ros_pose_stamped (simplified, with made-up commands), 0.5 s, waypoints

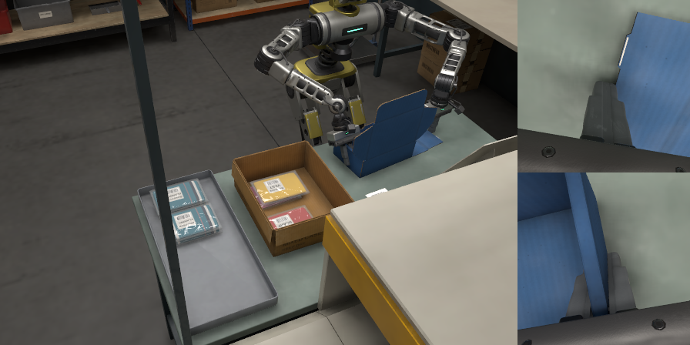R 552 -271 26, 48 4 -88, 8 -100 0, 9. L 512 135 15, 0 1 -100, 8 -100 -1, 0. Base. Camera 1684 -1149 1200, -68 31 -66, 42 91 0
right_pose: {position: {x: 0.5518, y: -0.2709, z: 0.0263}, orientation: {x: -0.968, y: -0.040, z: -0.246, w: 0.009}}
right_gripper: {position: 0.0094}
left_pose: {position: {x: 0.5119, y: 0.1354, z: 0.0151}, orientation: {x: -0.999, y: -0.042, z: -0.002, w: 0.004}}
left_gripper: {position: 0.0000}
base: {forward: 0.0000, left: 0.0000, turn_left: 0.000}

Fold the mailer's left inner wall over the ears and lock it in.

right_pose: {position: {x: 0.5525, y: -0.2723, z: 0.0169}, orientation: {x: -0.965, y: -0.039, z: -0.260, w: 0.009}}
right_gripper: {position: 0.0081}
left_pose: {position: {x: 0.5126, y: 0.1262, z: 0.0425}, orientation: {x: -0.999, y: -0.040, z: -0.001, w: 0.001}}
